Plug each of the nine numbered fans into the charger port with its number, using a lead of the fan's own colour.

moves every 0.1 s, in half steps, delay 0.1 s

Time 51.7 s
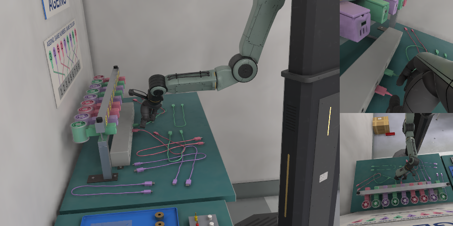C522 R458663627470595492496507600013t523534629i523580631m508552589r487548580e565598606

R528476499503462492500
R532478498504454490500
R533476497506446489500
R536474498507442491500
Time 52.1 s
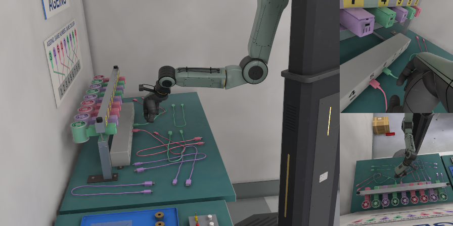C522 R465658627480597487466506594013t523534629i523580631m508553589r487548580e576601608

R538474497508442492500
R537476495510442492500
R535478496510442493500
R533478495511442495500
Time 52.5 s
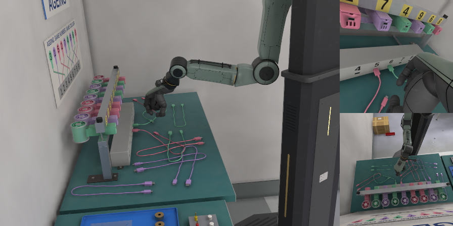C522 R474652626492599488429503570013t523534629i523580631m508553589r487548580e587603609

R535476496511442495500
R537476495511442495500
R533478495512448497500
R528482495510454498500
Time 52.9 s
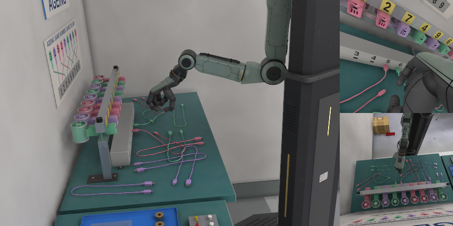C522 R482647625499600495406501534013t523534629i523580631m508553589r487548580e595603608

R526484495506464500500
R523486497504474500500
R514492498502486499500
hold
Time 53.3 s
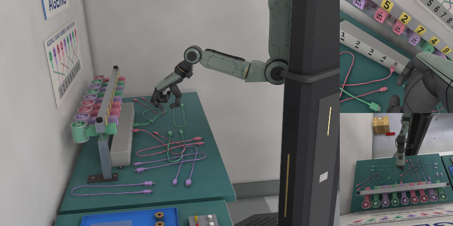C522 R487643625499600500400499510013t523534629i523580631m508553589r487548580e600603607

R500500500500498500500
hold
hold
hold
R500506500e500506500
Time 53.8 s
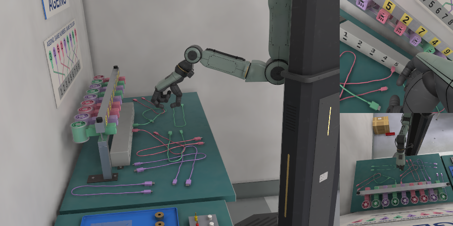C522 R487643625499600500400499508013t523534629i523580631m508553589r487548580e600603607

R500522500e500522500
R500538500e500536500
R500548500e502542499
R500550500e502542499
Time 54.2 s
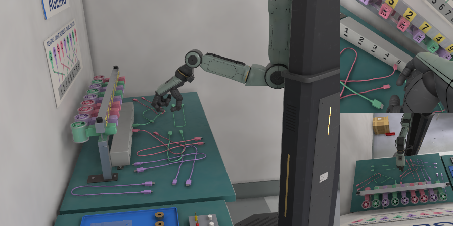C522 R487649625499600500400499508013t523534629i523580631m508553589r487548580e600607607

R500546500e500542500
R500542500e500542500
R500540500e500542500
R500534500e498542501
